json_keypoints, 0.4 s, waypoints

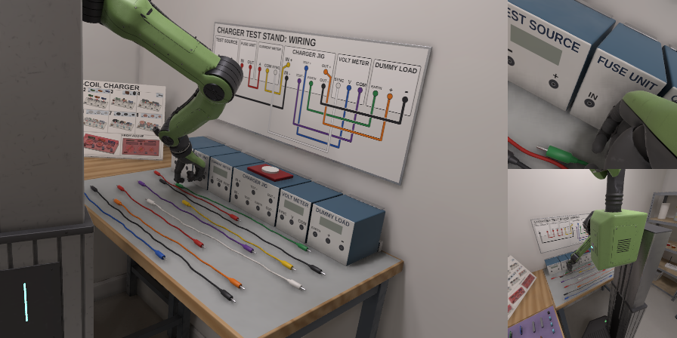R 237 -485 26, 16 10 -98, 26 -96 -5, 6, tips 17 32 107, 18 62 108, 6 43 74, -10 40 66. Base. Camera -1030 17 536, 82 -49 -31, -48 -87 11
{"arm": {"points": [217.3, -497.2, 144.0, 233.2, -472.9, 26.8, 240.0, -497.8, 25.4], "thumb": [17.3, 32.0, 106.6], "index": [18.0, 62.3, 107.6], "middle": [6.4, 43.5, 74.5], "ring": [-10.2, 40.1, 65.9]}, "base": [0.0, 0.0, 0.000]}

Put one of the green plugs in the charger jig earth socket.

{"arm": {"points": [236.4, -498.5, 117.7, 244.0, -477.0, -0.8, 253.3, -501.1, -1.8], "thumb": [17.1, 32.0, 105.7], "index": [18.2, 62.3, 107.5], "middle": [5.8, 43.5, 73.8], "ring": [-10.2, 40.1, 66.0]}}
